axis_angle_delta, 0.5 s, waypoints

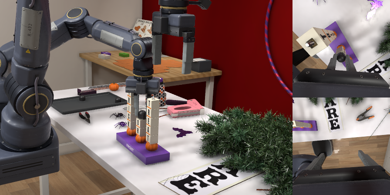R 321 -501 383, 0 0 -100, 0 -100 0, 110. L 463 -158 140, 1 0 -100, 74 -67 0, 27. Base. Camera -251 -1272 571, 53 80 -27, 84 -54 3

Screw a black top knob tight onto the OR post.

right position: 0.0 0.0 0.0; rotation: -0.44 0.88 0.17 0.1
left position: 0.0 0.0 -0.1; rotation: 0.00 0.01 -1.00 61.3; gripper: 2.3
base: 0.0 0.0 0.0
